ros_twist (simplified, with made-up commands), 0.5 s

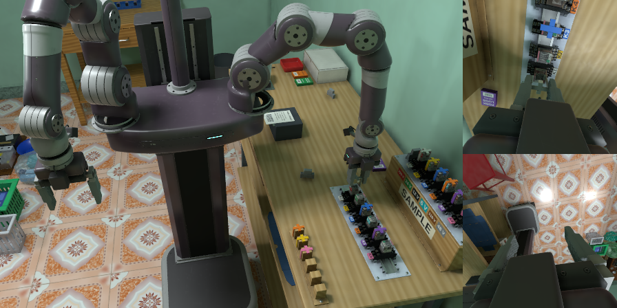R 306 -278 324, 0 0 -100, 0 -100 0, 94. L 157 513 97, 0 -1 -100, 0 -100 1, 33. Base. Camera 985 2 985, -75 10 -65, 16 99 -3

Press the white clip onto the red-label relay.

right_twist: {linear: {x: 0.000, y: 0.000, z: 0.000}, angular: {x: 0.00, y: 0.00, z: 0.00}}
right_gripper: {position: 0.094}
left_twist: {linear: {x: 0.003, y: 0.001, z: -0.047}, angular: {x: 0.00, y: 0.00, z: 0.00}}
left_gripper: {position: 0.000}
cmd_vel: {linear: {x: 0.000, y: 0.000}, angular: {z: 0.000}}
